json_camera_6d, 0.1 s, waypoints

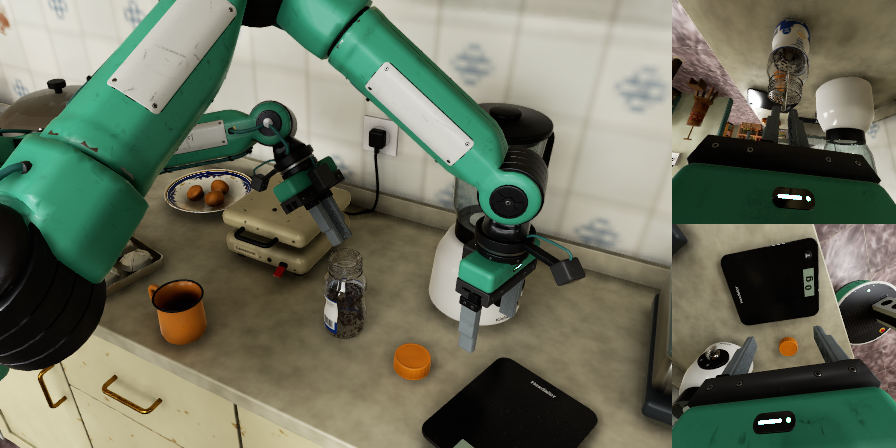R 203 133 733, 1 85 53, -73 37 -58, 85. L 6 18 902, 51 85 8, 60 -43 68, 13. Camera 689, 0 -84 -54
{"right": {"position": [0.203, 0.133, 0.733], "rotation": [0.687, 0.378, -0.621, -0.727, 0.373, -0.577], "gripper": 0.085}, "left": {"position": [0.006, 0.018, 0.902], "rotation": [-0.612, 0.296, 0.733, 0.602, -0.426, 0.675], "gripper": 0.013}}

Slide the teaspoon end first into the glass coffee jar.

{"right": {"position": [0.203, 0.133, 0.733], "rotation": [0.694, 0.374, -0.616, -0.720, 0.378, -0.582], "gripper": 0.085}, "left": {"position": [-0.014, -0.045, 0.879], "rotation": [-0.611, 0.297, 0.734, 0.603, -0.426, 0.674], "gripper": 0.013}}
